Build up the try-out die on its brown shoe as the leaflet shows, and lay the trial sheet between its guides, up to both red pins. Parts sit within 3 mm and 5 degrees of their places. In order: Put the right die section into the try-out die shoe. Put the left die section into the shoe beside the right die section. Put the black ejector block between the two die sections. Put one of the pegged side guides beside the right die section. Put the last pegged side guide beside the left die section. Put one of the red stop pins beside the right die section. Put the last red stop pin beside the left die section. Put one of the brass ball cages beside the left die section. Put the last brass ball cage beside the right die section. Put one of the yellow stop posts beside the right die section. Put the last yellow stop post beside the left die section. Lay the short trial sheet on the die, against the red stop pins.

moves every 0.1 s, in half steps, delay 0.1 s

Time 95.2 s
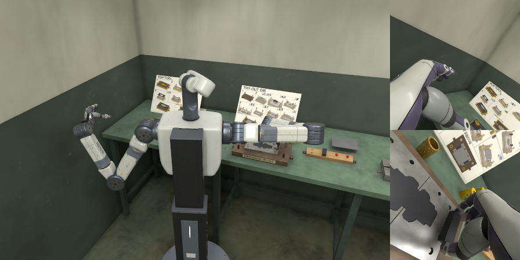C529 R619748636532594488537499593039t515510624i514582625m506545563r490542556l478542551e632677549 L367679623556524579574528439096t515512623i521394624m504394625r487393622l472396602e390752565

R500512500
hold
hold
hold
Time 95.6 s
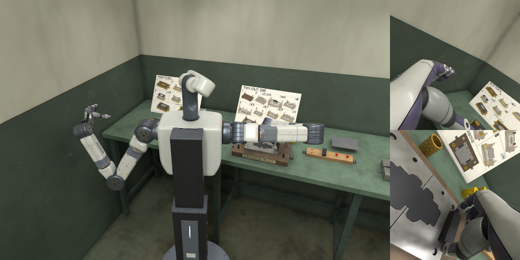C529 R619750636532594488537499593039t515510624i514582625m506545563r490542556l478542551e632678549 L367679623556523579574528439096t515512623i521394624m504394625r487393622l472396602e390752565

R500502500t500525497i503475496r500501500
Rt500508500i501492500
Rt500499500i500501500r500499500
Rt501497500i500503500r500499500
Rt501496500i500505500
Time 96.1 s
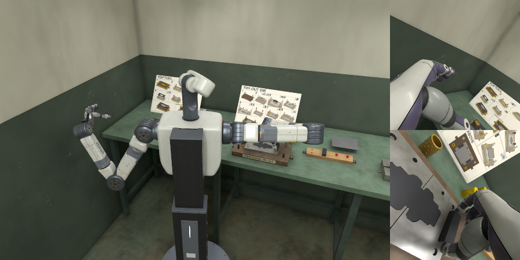C529 R619750636532594488537499593042t515508624i515584625m506545563r490542556l478542551e632678549 L367679623556523579574528439096t515512623i521394624m504394625r487393622l472396602e390752565

Rt500489500i500511500m500499505r500499504l500498504
Rt500492500i500508500m500498507l500499503
Rt500497500m500498507r500499507l501498505
Rm500500506l500500503
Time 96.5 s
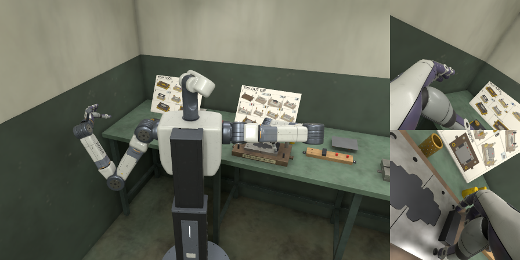C529 R619750636532594488537499593055t515498625i515594626m506544568r490541560l478541554e632678549 L367679623556523579574528439096t515512623i521394624m504394625r487393622l472396602e390752565

Ri500499500m500500504r500500504l500500503
Rm500500503r500500502l500500502
Rr500500502
hold
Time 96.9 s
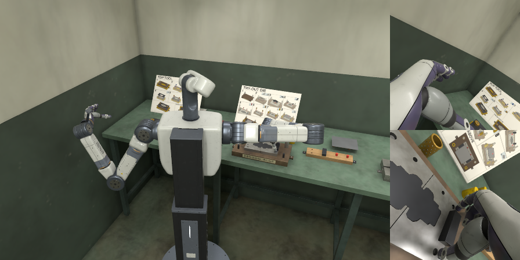C529 R619750636532594488537499593053t515500625i515593626m506543574r490540565l478540558e632678549 L367679623556523579574528439096t515512623i521394624m504394625r487393622l472396602e390752565

R500496500t500499500i500502500l501500501
R500480500
R500456500
R500428500l500499501
R503408499
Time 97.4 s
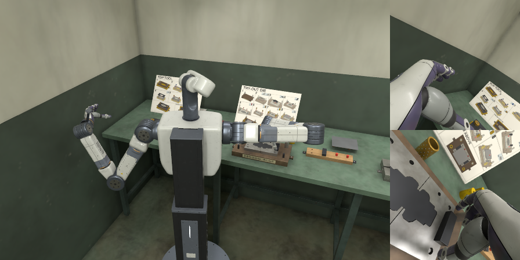C529 R619744636532594488537499593055t515499625i515595626m506543574r490540566l479540559e632676547 L367679623556524579574528439096t515512623i521394624m504394625r487393622l472396602e390752565

R521400497501500503500e494492465
R544408495501500506500
R575438492503500507500
R599468491503502507500
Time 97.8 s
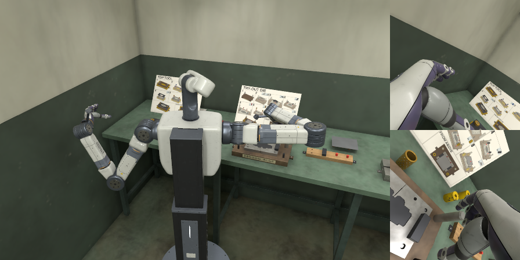C529 R625724636530595489537499593055t515499625i515595626m506543574r490540566l479539560e630673538 L367679623556523579574528439096t515512623i521394624m504394625r487393622l472396602e390752565

R612488490503502507500
R615498490503500509500
R613500489503500509500e495502482
R613500489504502508500
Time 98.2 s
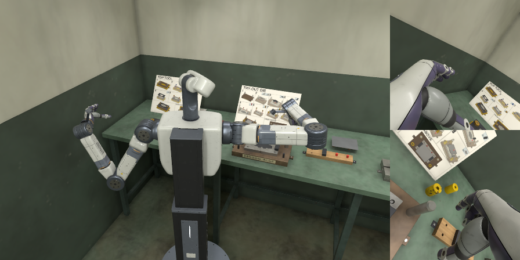C529 R649721634524597490538500593055t515499625i515595626m506543574r490540566l479539560e628671532 L367679623556523579574528439096t515512623i521394624m504394625r487393622l472396602e390752565

R615500490504502508500
R615502490504502508500
R614506491504500508500
R606516491503500507500
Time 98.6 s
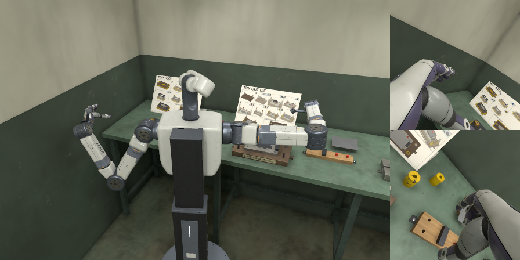C529 R670721632518598492539500592055t515499625i515595626m506543574r490540566l479539560e629672534 L367679623556523579574528439096t515512623i521394624m504394625r487393622l472396602e390751565

R589546492504500505500
R567576494502500504500
R538594497
R514598497
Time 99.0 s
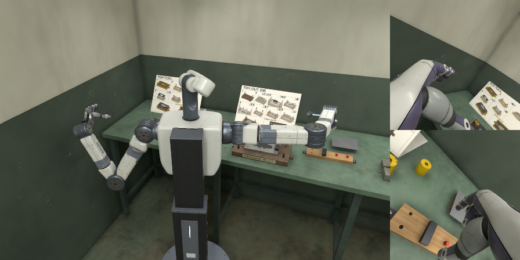C529 R690733630513599494539500592055t515499625i515595626m506543574r490540566l479539560e631676543 L367679623556523579574528439096t515512623i521394624m504394625r487393622l472396602e390751565

R501580498
R498554499
R500526500
R500510500
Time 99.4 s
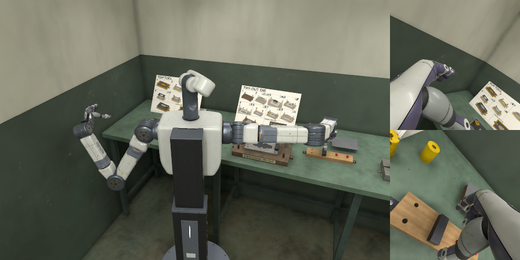C529 R691748630513599494539500592055t515499625i515595626m506543574r490540566l479539560e632677546 L367679623556523579574528439096t515512623i521394624m504394625r487393622l472396602e390751565

hold
hold
hold
hold
R500516500502500501500t500503500i500497500
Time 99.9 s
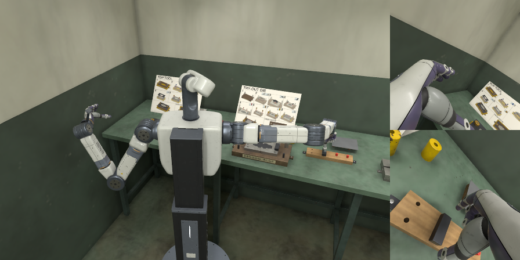C529 R691749630513599494539500592055t515499625i515595626m506543574r490540566l479539560e632677546 L367679623556523579574528439096t515512623i521394624m504394625r487393622l472396602e390751565

R502534501t500514501i501487501m500500498r500500498l500500498
R502544501t500506501i500495501m500501500r500500499l501500500
R501540503t501516500i501485500m500500498r500500498l500501498
R500524500t500494499i500506499m500500501r500500501l500500501
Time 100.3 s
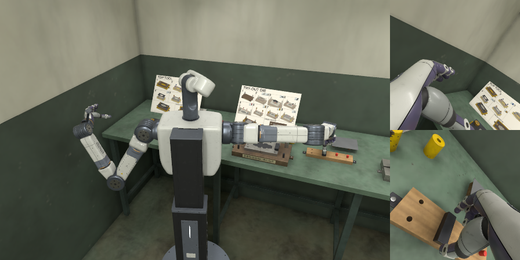C529 R691754630513599495539500592042t515508625i515586626m506543573r490540565l479539559e632678548 L367679623556523579574528439096t515512623i521394624m504394625r487393622l472396602e390751565

Rt500492499
Rt500491499i500509499m500500502
Rt500496499i500503499
Rt500504500i500496500
